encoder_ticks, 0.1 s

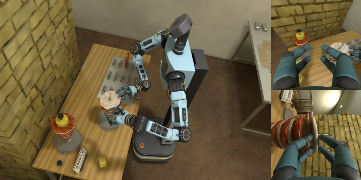R joints 52 11 -112 105 -49 -80 102, 406 126 270, 88 47 1, -2 1 100, 13, tips 19 -13 130, 19 16 131, -19 15 132, -19 -13 130. L joints -20 51 49 120 97 -72 60, 451 387 440, 72 -49 -48, -57 -83 0, 26, tips 19 21 131, 19 -21 131, -19 -21 131, -19 21 131. Torso joints 853. Base. Camera 421 1056 1531, -8 -61 -78, -99 0 10
2635,2176,776,3247,1492,1141,3211,13,19,-13,130,19,16,131,-19,15,132,-19,-13,130,1824,2626,2600,3415,3150,1224,2728,26,19,21,131,19,-21,131,-19,-21,131,-19,21,131,853,0,0,2048

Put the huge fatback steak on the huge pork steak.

2635,2175,776,3245,1492,1142,3212,12,19,-13,130,19,15,130,-19,16,131,-19,-14,130,1824,2627,2600,3414,3150,1224,2728,26,19,21,131,19,-21,131,-19,-21,131,-19,21,131,853,0,0,2048
